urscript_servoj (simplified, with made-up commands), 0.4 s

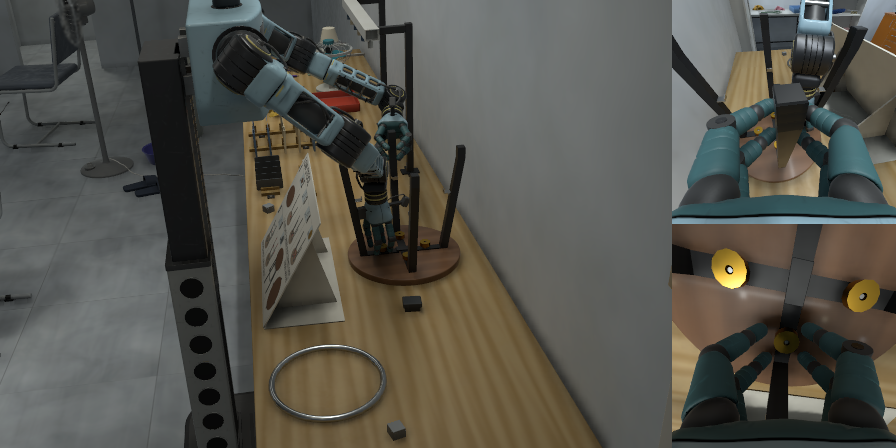R joints 47 -1 -104 55 -126 57 -26, 382 27 42, 4 1 -100, 15 -99 0, 34, tips 18 -25 131, 19 26 131, -19 24 131, -19 -22 131. L joints 43 43 -67 59 -41 78 156, 450 160 251, -19 -92 -34, -98 21 0, 15, tips 18 16 131, 19 -16 131, -19 -15 131, -19 17 131. Torso joints 918. Base. Camera 62 -1725 1025, 10 88 -46, 99 -14 -5
right: servoj([0.8241, -0.0122, -1.8132, 0.9648, -2.1946, 0.9956, -0.4576])
right: rq_move(177)
right: set_thumb([0.018, -0.025, 0.131])
right: set_index([0.019, 0.026, 0.131])
right: set_middle([-0.019, 0.024, 0.131])
right: set_ring([-0.019, -0.022, 0.131])
left: servoj([0.7485, 0.7516, -1.1778, 1.0339, -0.7074, 1.3695, 2.7187])
left: rq_move(220)
left: set_thumb([0.018, 0.016, 0.131])
left: set_index([0.019, -0.016, 0.131])
left: set_middle([-0.019, -0.015, 0.131])
left: set_ring([-0.019, 0.017, 0.131])
set_torso([0.918])
set_base([0.000, 0.000, 0.0000])

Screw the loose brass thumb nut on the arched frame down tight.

right: servoj([0.8232, -0.0123, -1.8123, 0.9595, -2.1921, 0.9930, -0.4631])
right: rq_move(188)
right: set_thumb([0.019, -0.022, 0.131])
right: set_index([0.019, 0.023, 0.131])
right: set_middle([-0.019, 0.023, 0.131])
right: set_ring([-0.019, -0.023, 0.131])
left: servoj([0.7504, 0.7460, -1.1781, 1.0289, -0.7074, 1.3703, 2.7180])
left: rq_move(219)
left: set_index([0.019, -0.017, 0.131])
left: set_middle([-0.019, -0.008, 0.129])
left: set_ring([-0.019, 0.003, 0.127])
set_base([0.000, 0.000, -0.0003])
